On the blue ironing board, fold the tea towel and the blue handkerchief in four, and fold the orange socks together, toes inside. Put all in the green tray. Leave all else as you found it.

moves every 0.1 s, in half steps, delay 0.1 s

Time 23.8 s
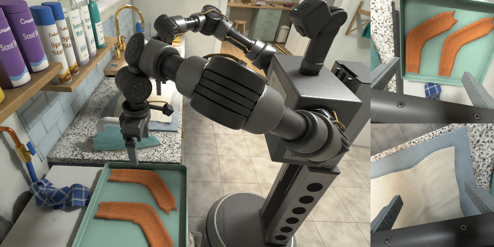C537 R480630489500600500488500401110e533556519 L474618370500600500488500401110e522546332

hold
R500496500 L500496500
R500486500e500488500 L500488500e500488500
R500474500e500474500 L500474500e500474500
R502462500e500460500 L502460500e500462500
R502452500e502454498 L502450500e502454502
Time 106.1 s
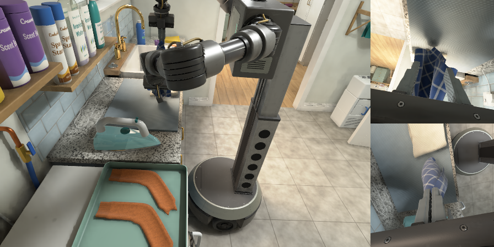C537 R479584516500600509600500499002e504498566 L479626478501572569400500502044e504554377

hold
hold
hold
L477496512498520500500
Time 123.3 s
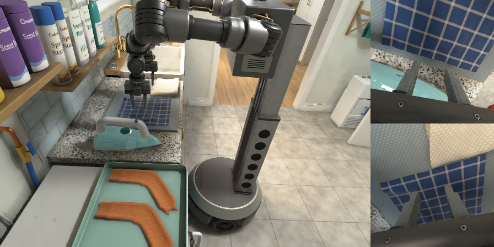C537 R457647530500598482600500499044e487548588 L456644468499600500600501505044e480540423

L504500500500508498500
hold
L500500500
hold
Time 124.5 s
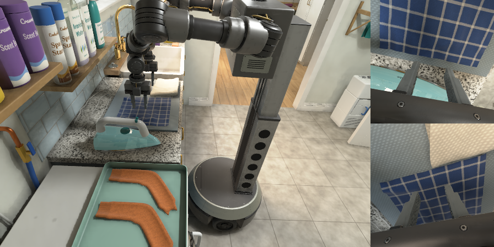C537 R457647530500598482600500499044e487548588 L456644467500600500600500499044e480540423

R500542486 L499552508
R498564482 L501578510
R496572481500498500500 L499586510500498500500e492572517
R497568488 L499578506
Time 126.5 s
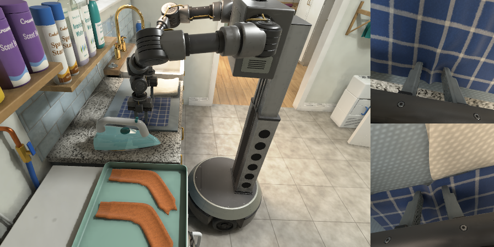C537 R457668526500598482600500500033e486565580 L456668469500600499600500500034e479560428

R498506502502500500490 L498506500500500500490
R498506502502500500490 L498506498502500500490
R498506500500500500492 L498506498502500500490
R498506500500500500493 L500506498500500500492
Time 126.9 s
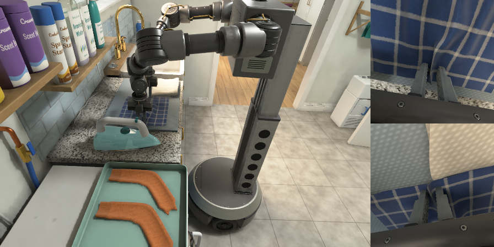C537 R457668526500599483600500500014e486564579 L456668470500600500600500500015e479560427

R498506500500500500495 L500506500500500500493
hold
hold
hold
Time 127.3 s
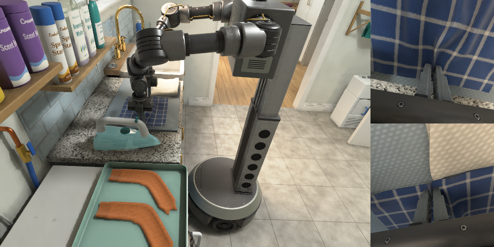C537 R457668526500599483600500500006e486564579 L456668469499600500600501500006e479560427

hold
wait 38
R486478500499502510500e499478512 L486478500499500508500
R472450501500502520500e498456520 L470450501500500518500
R460422500499502528500e497438524 L458422501501500526495
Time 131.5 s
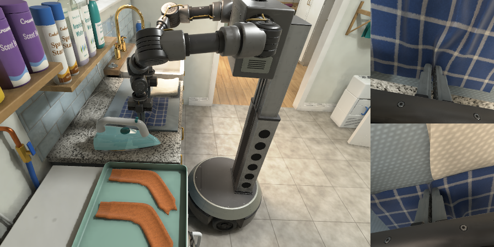C537 R456667526498598483600502500002e486563580 L456667469498600500600502500005e479559427

R456414499501502530500 L456414501501500530500
R446414498501504528500 L445412502501500528500
R440424499499504524500 L437424501499500524500
R432434501500502518500 L429436502500500518500
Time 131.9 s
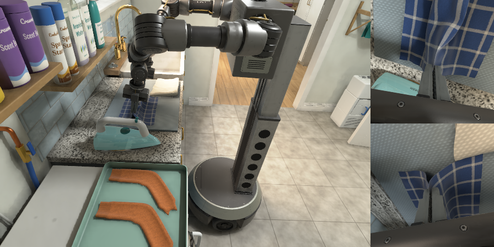C537 R447650526478596483598522498002e486551584 L446650470478598500598522500002e479547423

R423442502500502514500 L423442504500502514500
R423448502501502512500e500470478 L423446504501502512500
R428450500501502512500 L425450502499500512500
R450470501499500510500 L448472500499500510500
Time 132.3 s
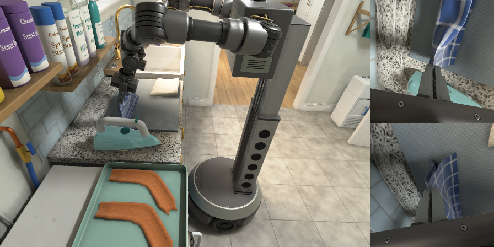C537 R432638526468593483595532496002e486545582 L431638470468595501595532499002e480541424

R476498499499500508500 L476500501499500508500
R514532502499502506500 L514532502
R544554499500502504500 L544552501500500504500
R567564497500500504500 L566564499502500504500
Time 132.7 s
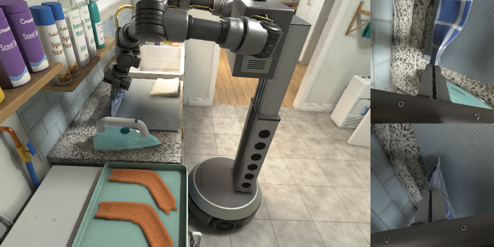C537 R426636526462591484593537496002e486545581 L425637470463593500593537499002e480541426

R575564496500500504500 L577564498501500506500e500530486
R579564499500500504500 L579564497e499536490
R579564499500500504500e501536510 L579564499500500504500e502552486
R576566500502500504500 L577566498500500504500e504570482
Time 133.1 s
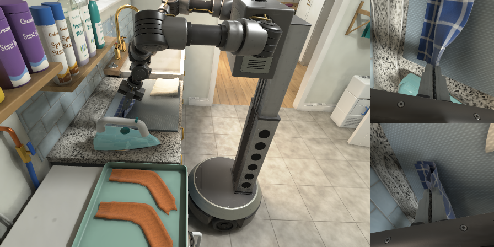C537 R440649525460590483592540495002e486552585 L439650470460592500592540499002e479548423

R571562498502500504500 L572562500500500504500
R563554499500500504500 L563554499500500504500
R548538499500500504500 L548538499
R526520501 L526520501
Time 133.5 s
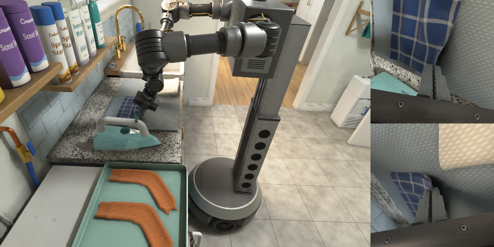C537 R455662525457589484590543495002e487561586 L454662470458591500591542499002e480560421

hold
hold
hold
R500500500
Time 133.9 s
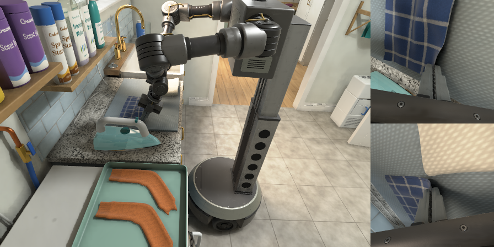C537 R458664525456588484590544495002e487563586 L457665470457590500590543499002e480562421

hold
R502500502500500500522 L502498500500500502519
R504496500 L504496500
R508492501 L506492501
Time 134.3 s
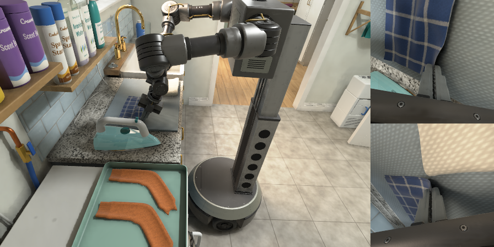C537 R458664525456589484590544495003e487563586 L457664470457590500590543499002e480562421

R514478500 L512482501
R522462504 L518470500502498500500
R528438519504490498500e500440518 L513448505504492496500
R536422540510476497500e504418537 L503432512509480493510
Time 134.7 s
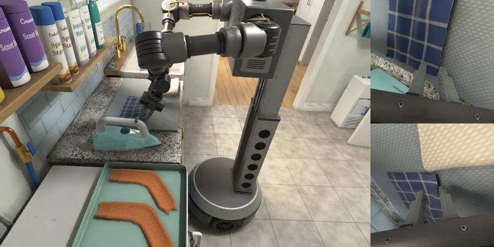C537 R461659526456589484590544496024e487560587 L460660470457590501590543500021e480560421

R545424571519458494500e515414566 L485438527517458488500
R552438598523444492511e528420592 L470454537524440483500
R554446613525434491500e543444619 L459468544524430479500
R554448613523432490500e555458625 L457472546522430478500
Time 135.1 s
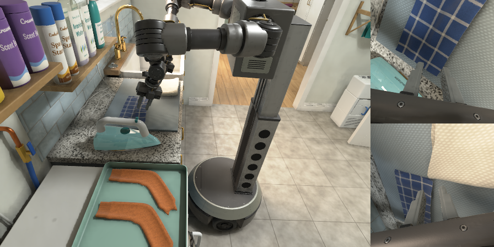C537 R470645541465592483588539529024e490544599 L456649475465594500588532534031e479552423

R554448613521432490500e565458622 L457474544520430478500
R558448611519430492500e576448615 L457472542518428480512
R559448609515430492500e586470614 L459472540516426480500
R557448609513430491515e596480613 L461474542512426479500
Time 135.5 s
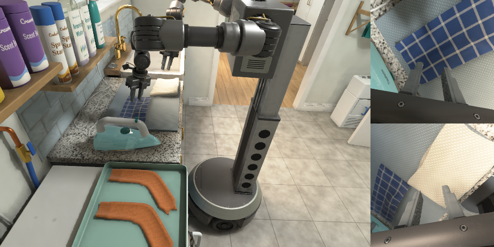C537 R481634563478596483565528571035e502535624 L447644484480598500563513576041e478550430

R556448613511430491500 L459474544510426479500e496486572
R554450613509430491500 L459476544506428481507e499478584
R549454600507436491500e593492572 L464476536504438484500
R543460581505446492500e578506559 L473482527501452488500
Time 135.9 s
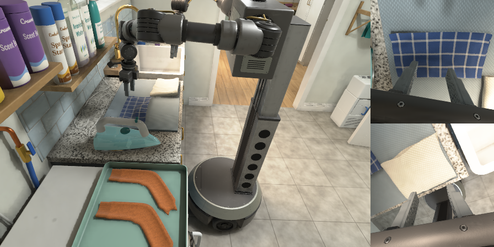C537 R492624585492598482525519595050e523530645 L439638493495600500518501598050e477549445

R532472558503462494500 L485490512501474494500
R520482536500474496500 L492496503500490498500
R510492517 Le500492502
hold
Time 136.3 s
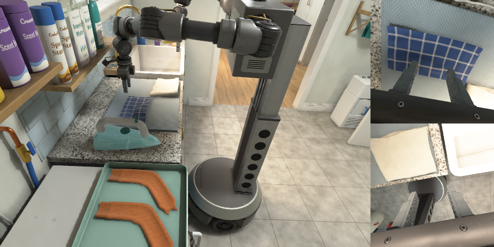C537 R498618596499598482502518598050e535531653 L436636496500600500501500600050e478549454

L500500498
hold
hold
hold
L508530505
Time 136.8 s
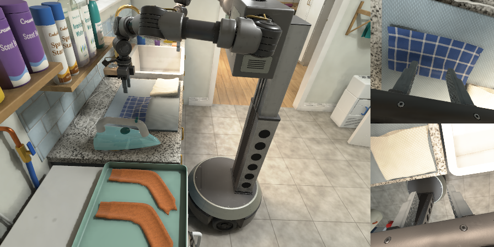C537 R498618596499598482502518598050e536531654 L436637495499600500501500600050e478548454

L517562510
L526598517500502498500
L528612519500502498504
L523606515
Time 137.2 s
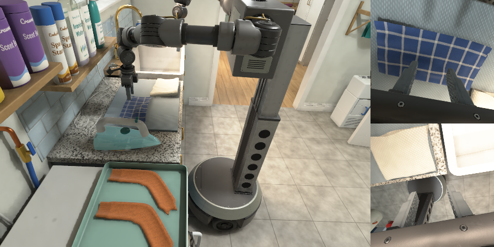C537 R498618596499598482502518598050e536531654 L440651498500600500502500600050e478555456

L513584507
L506558503
R500498500 L504538500
L500518500
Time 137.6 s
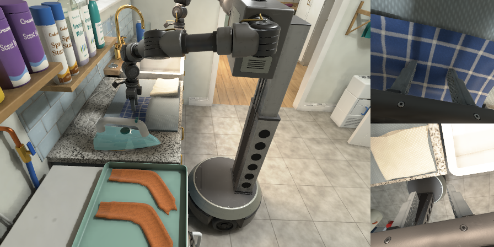C537 R498618596499598482502518598050e536531654 L442666499501600500502500600054e480568460

R500500500
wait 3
L500504500
hold
L500506500
hold
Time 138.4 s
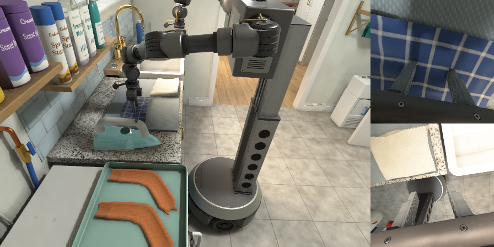C537 R498618596499598482502518598050e536531654 L443668499500600500502500600054e480570461

hold
L500506500500500500490
L500506500500500500490
L500506500500500500490
L500506498500500500490
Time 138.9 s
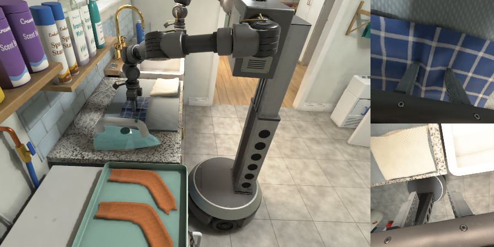C537 R498618596499598482502518598050e536531654 L442668500500600500502500600044e480570461

L500506498500500500490
L500506498500500500490
L500506498500500500490
L500506498500500500490
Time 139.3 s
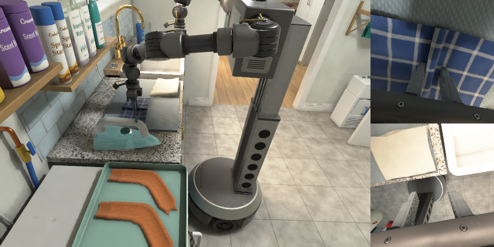C537 R498618596499598482502518598050e536531654 L443668499500600500502500600025e480570460

L500506498500500500490
L500506500500500498492
L500506500500500498492
L500506500500500500494
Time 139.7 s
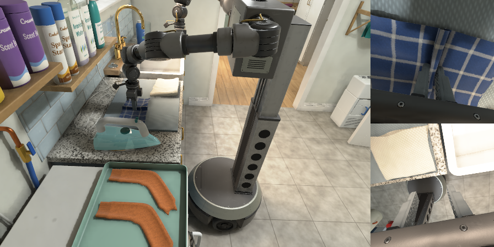C537 R498618596499598482502518598050e536531654 L443668499500600500502500600011e480570460

L500506500500500500494
L500506500500500500495
hold
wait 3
L499474508
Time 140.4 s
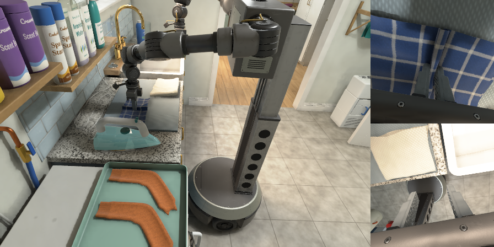C537 R498618596499598482502518598050e536531654 L443668499500600500502500600010e480570460

L500442518
L498406534
L503390551502500500500
L502388573506500505500
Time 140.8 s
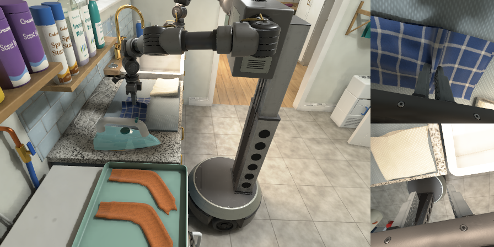C537 R498618596500598482502518598050e536531654 L442658503500600500502500600010e479563461

L502402591507500507500
L501420603511500509500
L500434607515500510500
L502452589517498510500
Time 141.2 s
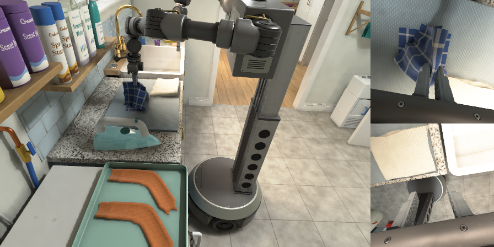C537 R498618596499598482502518598050e536531654 L442638520495600505502495600010e481551470

L501466563515500510500
L501484532
L499494510504500502500
L500500500
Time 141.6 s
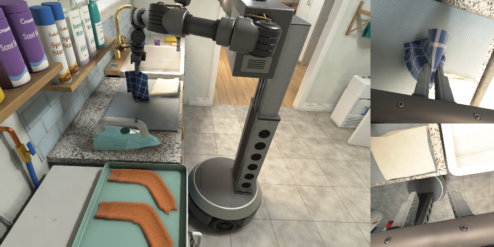C537 R498618597499598482502518598050e536531654 L443630534489598514502486599010e482548474

hold
hold
hold
hold
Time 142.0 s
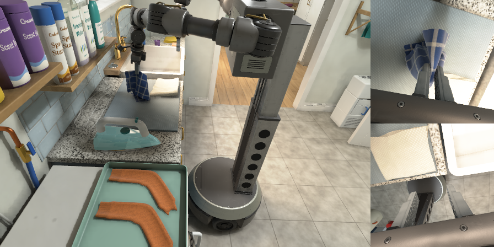C537 R498618596499598482502518598050e536531654 L443630534489598515502486599010e482548473

hold
hold
hold
hold
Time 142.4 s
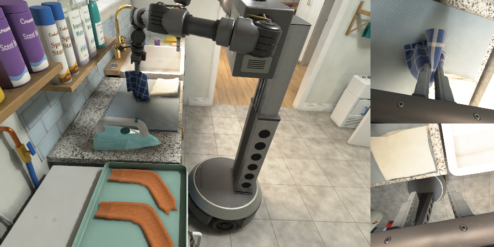C537 R498618596499598482502518598050e536531654 L443630534489598515502486599010e482548473

hold
hold
hold
hold
